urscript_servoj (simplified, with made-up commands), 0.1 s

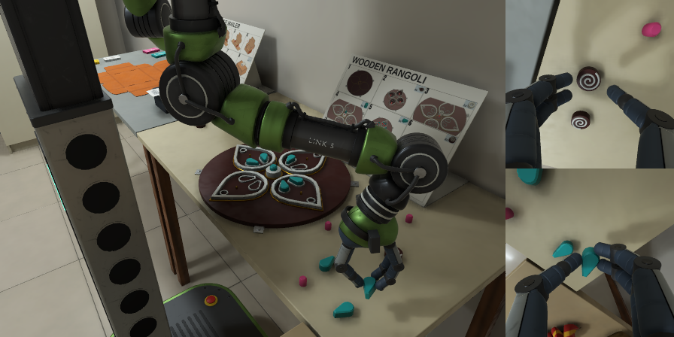R joints 53 -10 92 -13 -112 -19, 222 -446 76, 8 -10 -99, 82 -56 12, 15, tips 0 -18 145, 12 14 146, -12 16 147. L joints 44 14 57 36 -90 61, 423 463 46, 0 0 -100, 36 -93 0, 42, tips 0 30 145, 12 -29 147, -12 -29 147. Torso joints 808. Base. Camera -180 -726 598, 45 72 -53, 83 -56 -5
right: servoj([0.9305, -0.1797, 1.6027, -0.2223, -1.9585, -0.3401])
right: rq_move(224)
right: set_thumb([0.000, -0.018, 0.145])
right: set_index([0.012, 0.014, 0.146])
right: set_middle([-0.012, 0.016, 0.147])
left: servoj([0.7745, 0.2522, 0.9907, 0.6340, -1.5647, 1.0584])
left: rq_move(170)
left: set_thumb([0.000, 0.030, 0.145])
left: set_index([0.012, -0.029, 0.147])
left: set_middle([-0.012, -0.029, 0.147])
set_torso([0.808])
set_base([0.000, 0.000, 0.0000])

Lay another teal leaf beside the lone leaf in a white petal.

right: servoj([0.7635, -0.2756, 1.7069, 0.0207, -1.9617, 0.0256])
right: rq_move(254)
right: set_thumb([0.000, -0.014, 0.144])
right: set_index([0.012, 0.012, 0.145])
right: set_middle([-0.012, 0.012, 0.145])
left: servoj([0.7734, 0.2520, 0.9912, 0.6343, -1.5642, 1.0596])
